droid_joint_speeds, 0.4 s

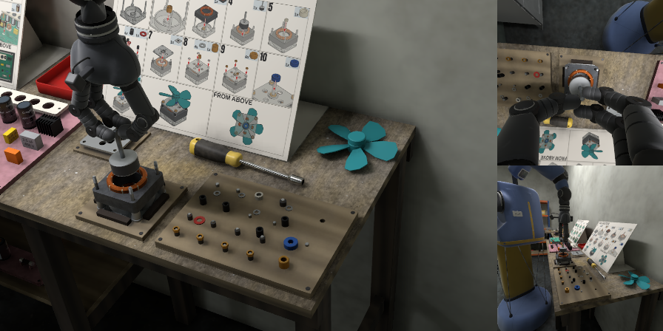R joints 120 19 -111 119 -67 20 40, 616 13 128, -1 0 -100, -85 53 1, 0, tips 0 -10 159, 15 12 162, -15 0 157. Torso joints 576. Camera 787 -917 766, 2 79 -62, 99 -9 -7

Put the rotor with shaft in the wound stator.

[-0.03, -0.01, -0.01, 0.01, 0.01, -0.04, 0.01, 1.00, 0.000, 0.000, 0.003, 0.000, -0.001, -0.002, 0.000, 0.000, 0.000, 0.000]
